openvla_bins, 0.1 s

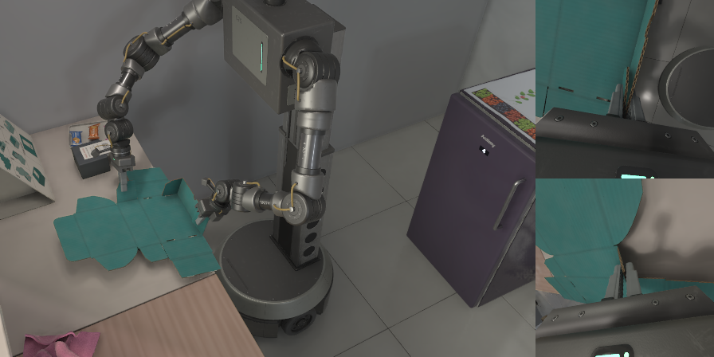R -512 31 1931, -2 95 33, -51 -29 81, 7. L -233 148 1906, -52 53 67, 77 -4 63, 8. Base. Camera 1457, 3 -73 -69

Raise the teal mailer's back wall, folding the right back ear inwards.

129 129 126 140 128 132 20 128 128 128 128 128 128 12 128 128 128
